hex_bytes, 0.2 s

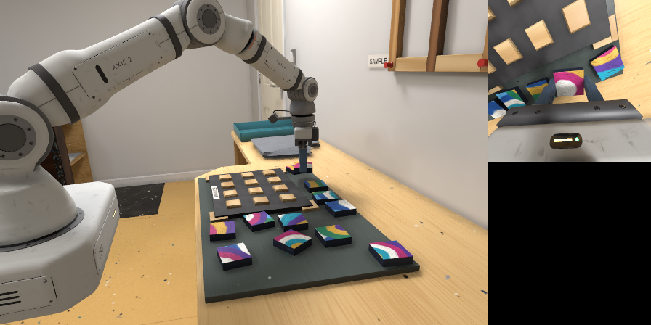R 163 295 940, 0 100 1, 16 -1 99, 53. Base. Camera 1156, -2 28 96, 100 6 0

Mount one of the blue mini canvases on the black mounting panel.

9E47DF7277F97FD750932800800800
